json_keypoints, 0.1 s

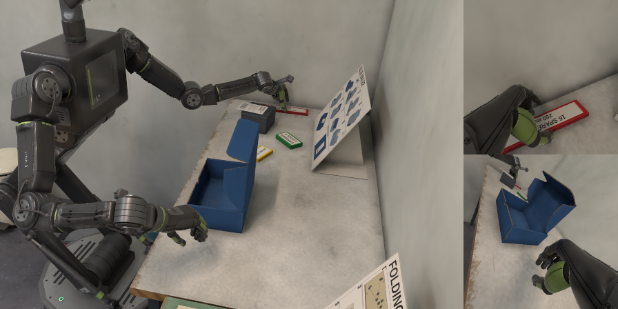R 509 -314 850, 17 21 -96, 53 81 27, 20, tips 15 29 124, 21 64 125, 4 64 126, -12 65 121, -28 67 109. L 560 665 814, 37 24 -90, 9 -97 -22, 38, tips 15 -11 124, 15 -83 126, 6 -44 74, -10 -40 66, -21 -39 60. Base. Camera 849 -1096 1614, -25 82 -52, 95 31 4
{"right": {"points": [488.8, -339.4, 965.5, 498.3, -329.7, 844.7, 519.2, -297.7, 855.4], "thumb": [15.2, 29.5, 124.5], "index": [21.0, 64.3, 125.5], "middle": [3.9, 64.0, 125.8], "ring": [-12.4, 64.8, 121.5], "little": [-27.7, 66.7, 109.2]}, "left": {"points": [516.0, 636.3, 921.7, 562.4, 636.9, 807.4, 557.1, 692.8, 820.0], "thumb": [15.1, -10.8, 124.3], "index": [15.2, -82.9, 125.5], "middle": [6.1, -43.6, 74.4], "ring": [-9.9, -40.4, 66.4], "little": [-20.7, -39.2, 59.8]}, "base": [0.0, 0.0, 0.000]}

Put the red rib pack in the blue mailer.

{"right": {"points": [488.6, -339.1, 965.4, 498.2, -329.3, 844.6, 518.9, -297.5, 855.3], "thumb": [15.3, 29.4, 124.5], "index": [21.0, 64.5, 126.0], "middle": [3.9, 63.9, 125.8], "little": [-27.8, 66.9, 109.2]}, "left": {"points": [510.9, 656.7, 912.9, 558.8, 639.7, 800.6, 553.5, 696.5, 804.2], "thumb": [15.4, -10.9, 124.1], "index": [15.5, -82.4, 125.0], "middle": [6.1, -42.9, 74.5], "ring": [-10.0, -40.8, 66.5], "little": [-20.4, -39.2, 59.8]}}
